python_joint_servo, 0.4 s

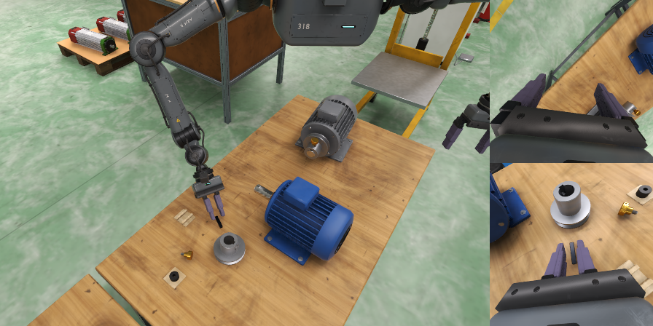R joints 44 64 -111 92 21 -8 -109, 440 -337 41, 66 33 -67, 45 -89 0, 24. L joints -12 94 -1 126 -66 -2 -56, 351 405 284, 13 -13 -98, -3 -99 13, 94. Torso joints 651. Base. Camera 1057 -233 924, -70 -1 -72, -2 100 0
right.servo_j([0.771, 1.116, -1.938, 1.600, 0.373, -0.143, -1.908])
right.gripper.move(0.024)
left.servo_j([-0.210, 1.649, -0.020, 2.193, -1.152, -0.038, -0.977])
left.gripper.move(0.094)
torso.move(0.651)
base.move(0.000, 0.000, 0.000)

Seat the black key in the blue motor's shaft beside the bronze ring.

right.servo_j([0.744, 1.059, -1.931, 1.522, 0.387, -0.128, -1.893])
